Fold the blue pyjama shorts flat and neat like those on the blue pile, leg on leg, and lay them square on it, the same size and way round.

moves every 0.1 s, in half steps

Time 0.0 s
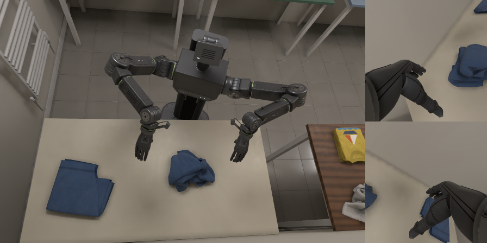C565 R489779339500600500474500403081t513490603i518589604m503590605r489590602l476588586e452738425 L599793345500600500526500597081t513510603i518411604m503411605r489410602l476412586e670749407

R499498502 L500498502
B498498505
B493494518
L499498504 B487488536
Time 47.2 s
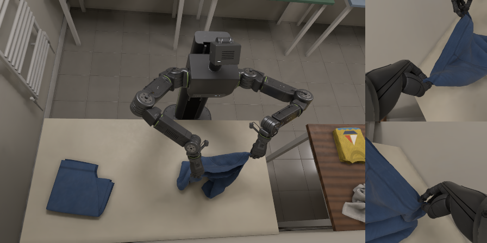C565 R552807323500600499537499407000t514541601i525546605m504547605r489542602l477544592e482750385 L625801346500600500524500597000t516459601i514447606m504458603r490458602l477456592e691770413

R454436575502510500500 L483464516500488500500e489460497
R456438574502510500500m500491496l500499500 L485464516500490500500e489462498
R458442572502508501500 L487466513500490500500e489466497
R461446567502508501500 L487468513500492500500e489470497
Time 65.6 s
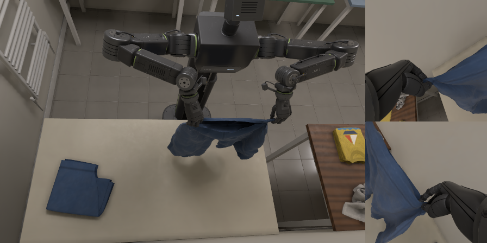C565 R537728356500600500544500410000t513542601i525546605m503548605r489542602l476543592e458686410 L622728362500600500479500598000t516459601i514447606m504458603r490458602l477456592e686682419

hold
B496500500
B487500500
B475500500
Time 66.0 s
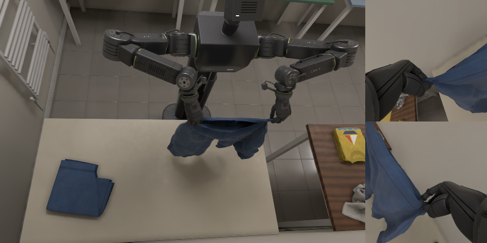C565 R537728358500600500544500410000t513542601i525546605m503548605r489542602l476543592e458686412 L622728364499600500479499598000t516459601i514447606m504458603r490458602l477456592e686682421

B464500500
B454500501
B445500501
B438500501
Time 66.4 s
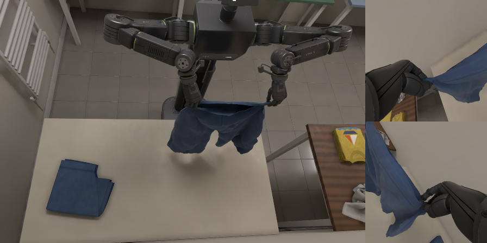C565 R535728380500600499544499410000t513542601i525546605m503548605r489542602l476543592e456686431 L620728386500600500479500598000t516459601i514447606m504458603r490458602l477456592e685682440

B433500501
B431500501
B432500501
B434500500
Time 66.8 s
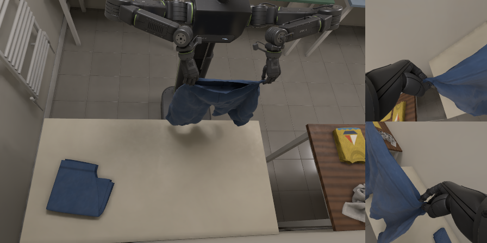C565 R534728408500600499545499411000t513542601i525546605m503548605r489542602l476543592e455686458 L619728415500600500479500598000t516459601i514447606m504458603r490458602l477456592e683682468

B438500500
B444500501
B453500501
B463500500
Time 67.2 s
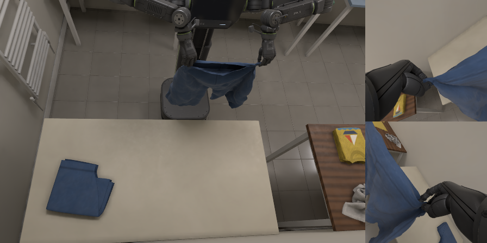C565 R532727431500600499545499411000t513542601i525546605m503548605r489542602l476543592e453686481 L617727438499600499478500598000t516459601i514447606m504458603r490458602l477456592e681682492

B474500500
B486500500
hold
hold
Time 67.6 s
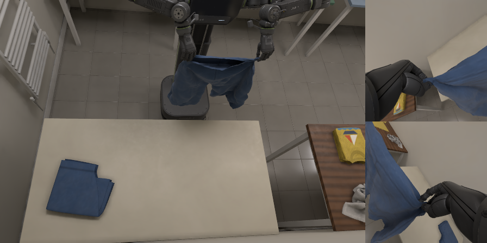C565 R532728436500600499545499411000t513542601i525546605m503548605r489542602l476543592e453686489 L617728442499600500478500598000t516459601i514447606m504458603r490458602l477456592e681682499

hold
hold
hold
hold
